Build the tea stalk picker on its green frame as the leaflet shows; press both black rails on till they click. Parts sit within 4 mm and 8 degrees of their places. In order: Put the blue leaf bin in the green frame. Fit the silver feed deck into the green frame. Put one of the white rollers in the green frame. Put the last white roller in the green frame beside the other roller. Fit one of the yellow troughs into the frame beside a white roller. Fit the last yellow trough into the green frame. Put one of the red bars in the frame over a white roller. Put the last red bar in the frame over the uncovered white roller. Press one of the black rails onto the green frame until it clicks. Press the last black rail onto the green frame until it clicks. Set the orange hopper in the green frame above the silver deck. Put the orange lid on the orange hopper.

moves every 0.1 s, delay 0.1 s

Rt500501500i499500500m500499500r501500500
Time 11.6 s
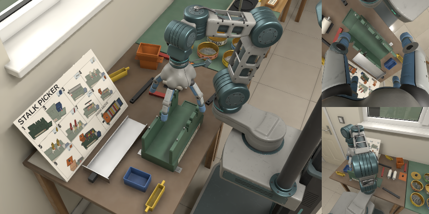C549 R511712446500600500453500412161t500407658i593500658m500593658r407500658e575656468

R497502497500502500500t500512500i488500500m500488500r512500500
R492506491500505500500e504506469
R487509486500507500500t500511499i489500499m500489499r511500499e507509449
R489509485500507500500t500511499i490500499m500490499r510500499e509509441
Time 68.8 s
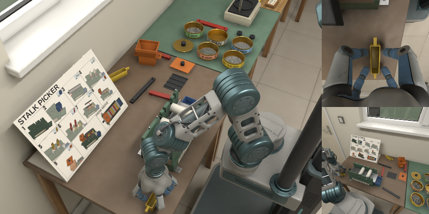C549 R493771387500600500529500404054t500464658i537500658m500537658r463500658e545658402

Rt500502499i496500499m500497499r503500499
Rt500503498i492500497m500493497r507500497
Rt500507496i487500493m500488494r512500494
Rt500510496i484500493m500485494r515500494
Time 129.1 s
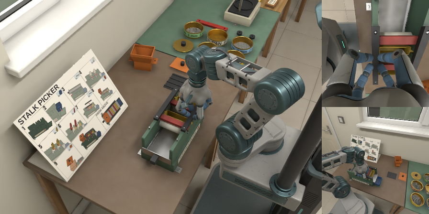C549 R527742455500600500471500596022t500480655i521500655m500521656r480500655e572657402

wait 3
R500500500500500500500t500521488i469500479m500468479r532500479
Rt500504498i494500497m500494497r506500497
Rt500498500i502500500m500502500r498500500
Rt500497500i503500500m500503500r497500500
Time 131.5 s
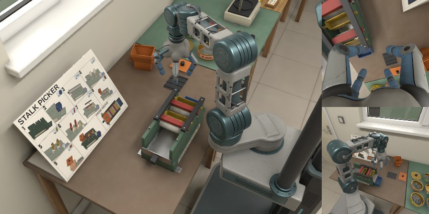C549 R509730502501600499508501600087t500447657i553500657m500553657r448500658e546656442

R474507546501505501500t500488500i512500500m500512500r488500500
R474509546501504501500t500493500i508500500m500508500r492500500
R473510545501503501500t500492500i509500500m500509500r491500500
R473510545501503501500t500495500
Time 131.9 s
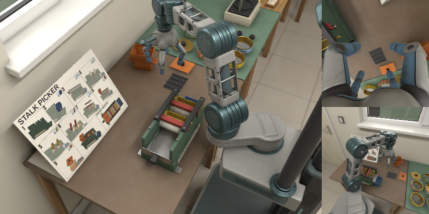C549 R498733522501600499515500599109t500436657i564500658m500564658r437500658e536661462

R473510545
R474510545500502501500e479527545
R474511545e480530546
R473512545501501501500
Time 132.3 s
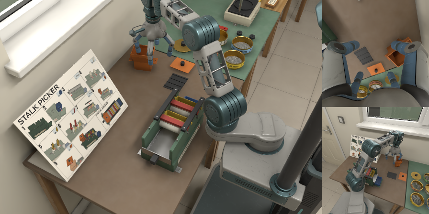C549 R487738541501600499518501598115t500433657i567500658m500567658r433500658e527672483

R474511544501501501500
R477510539501501501500
R483509529
R489507518e499514525
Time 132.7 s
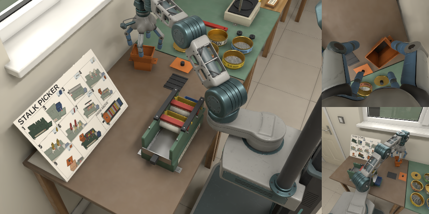C549 R478742558500600499520501598116t500433657i567500658m500567658r433500658e521685501

R495503508e502504512
Re502498504
hold
hold
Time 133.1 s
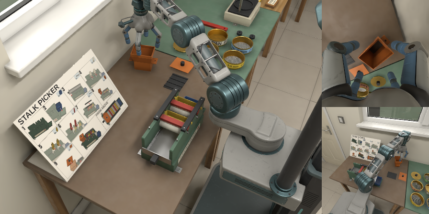C549 R476743560500600500520500598116t500433657i567500658m500567658r433500658e522687505

R500507500
R500514499
R500519499e498499496
R500520500
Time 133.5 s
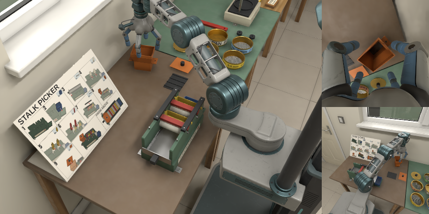C549 R476748560500600500520500598116t500433657i567500658m500567658r433500658e521686503

R500518501
R500515500
R500509499
hold
